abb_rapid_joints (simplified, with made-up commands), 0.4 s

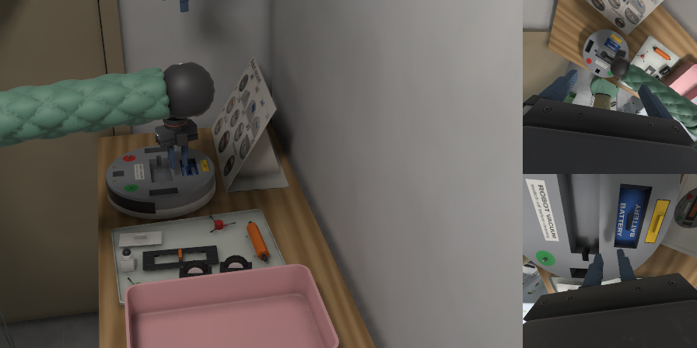R joints 96 20 -117 98 92 -65 -12, 750 30 896, 0 0 -100, 100 -3 0, 26. L joints 114 32 -93 92 110 -98 61, 795 86 1347, 0 0 -100, 0 -100 0, 110. Torso joints 737. Camera 51 -1668 1921, 43 75 -50, 87 -50 0
T_ROB_R: MoveAbsJ [95.9,20.3,-116.8,97.6,91.6,-64.6,-12.4], v10, fine, tool0;
T_ROB_R: g_MoveTo 26.2;
T_ROB_L: MoveAbsJ [113.7,32.0,-93.3,92.0,109.9,-98.3,60.8], v10, fine, tool0;
T_ROB_L: g_MoveTo 110.0;
Set_torso [737.0];

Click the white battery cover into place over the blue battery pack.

T_ROB_R: MoveAbsJ [96.7,25.4,-118.7,106.3,88.2,-63.3,-26.5], v200, fine, tool0;
T_ROB_L: MoveAbsJ [113.6,32.1,-93.4,92.0,109.8,-98.2,60.8], v10, fine, tool0;
Set_torso [740.0];
